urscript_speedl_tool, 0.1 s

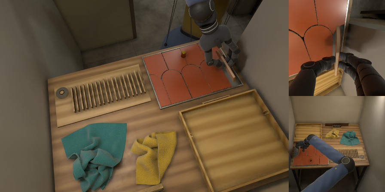R 313 623 450, 54 81 -23, 84 -49 24, 3, tips 0 -13 176, 15 12 178, -15 13 177. Base. Camera 711, -3 90 43, 100 3 0

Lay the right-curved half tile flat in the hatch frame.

speedl(in_tool([0.031, 0.041, 0.103, -0.04, 0.01, 0.02]), a=5)
rq_move(255)
set_thumb([0.000, 0.000, 0.000])
set_index([0.000, 0.000, 0.000])
set_middle([0.000, 0.000, 0.000])
set_base([0.000, 0.000, 0.00])
